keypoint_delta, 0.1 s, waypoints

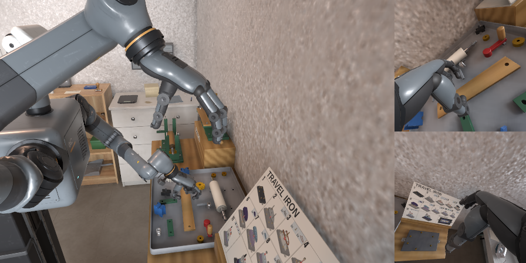R -17 186 404, 0 100 0, 98 0 -21, 96, tips 17 -13 122, 29 106 123, 6 107 125, -18 107 121. L -41 730 829, 0 100 0, -99 0 -13, 28, tips 17 -16 108, 27 -77 109, 6 -44 75, -13 -40 67. Base. Camera 775, 0 44 90, 100 -1 0

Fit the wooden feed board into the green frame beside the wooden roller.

R499500501t500500500r500500500 L501517492501500500501500500t500500500i500500500m500500499r500500500 B500500500
